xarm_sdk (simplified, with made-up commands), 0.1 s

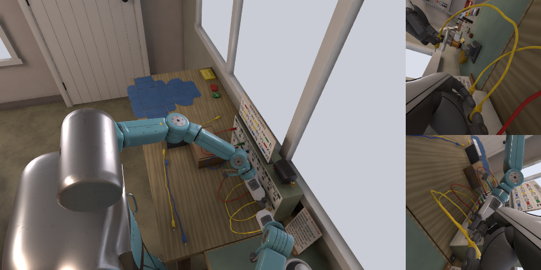R 597 -96 915, 42 -2 -91, 4 100 0, 2, tips 17 34 106, 18 57 107, 6 45 63. L 656 54 825, 44 -5 -90, -7 99 -9, 6, tips 20 -32 107, 19 -61 109, 7 -45 63. Base. Camera 234 -386 1800, 22 65 -73, 96 -29 3
right.set_servo_cartesian([596.9, -95.8, 914.6, 180.0, 24.6, 177.5])
right.set_gripper_position(20)
right.move_thumb(17.2, 33.8, 106.3)
right.move_index(18.5, 57.4, 107.1)
right.move_middle(6.4, 44.7, 63.1)
left.set_servo_cartesian([656.4, 53.7, 824.8, -174.2, 25.5, -173.7])
left.set_gripper_position(55)
left.move_thumb(19.6, -31.7, 106.5)
left.move_index(18.9, -61.3, 108.5)
left.move_middle(6.7, -44.6, 62.9)
base.move(0.0, 0.0, 0.0)

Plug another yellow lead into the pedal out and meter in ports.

right.set_servo_cartesian([593.3, -93.0, 914.6, 180.0, 24.6, 177.5])
right.set_gripper_position(0)
right.move_thumb(17.2, 37.5, 104.7)
right.move_index(19.5, 52.5, 103.9)
right.move_middle(6.4, 44.8, 63.1)
left.set_servo_cartesian([637.3, 61.3, 853.5, -174.3, 25.3, -172.5])
left.set_gripper_position(68)
left.move_thumb(19.1, -30.8, 105.5)
left.move_index(19.0, -62.7, 107.7)
left.move_middle(6.7, -44.1, 65.9)
